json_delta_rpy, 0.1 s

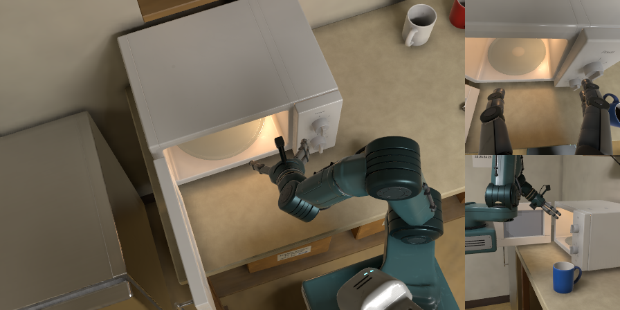R 438 132 240, 74 -7 -66, -2 -100 9, 106, tips 0 -64 122, 10 62 123, -10 62 123. Camera -104 316 1523, 41 -6 -91, -30 -95 -7

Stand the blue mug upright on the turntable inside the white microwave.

{"arm": {"position": {"x": -4.8, "y": -10.7, "z": -10.1}, "rotation": {"roll": -0.9, "pitch": -1.0, "yaw": -4.1}}}
